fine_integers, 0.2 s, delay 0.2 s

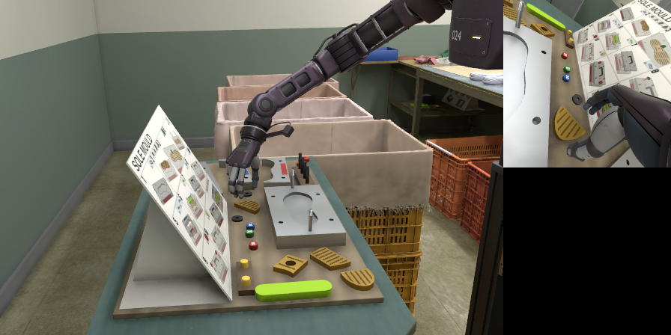R 489 -245 60, 0 1 -100, 65 76 0, 56, tips 13 5 105, 20 73 105, 5 74 105, -8 34 56, -18 33 50. Base. Camera 607 784 483, -12 -93 -34, -99 13 -2
48894,-24518,5957,-10885,-29410,-67,5579,1261,527,10463,1980,7346,10534,514,7386,10523,-845,3382,5591,-1829,3284,5043,0,0,0

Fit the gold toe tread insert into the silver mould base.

48929,-23779,4298,-10552,-29602,33,5607,1274,494,10462,1976,7401,10533,513,7366,10536,-856,3406,5518,-1797,3282,5003,0,-1,0
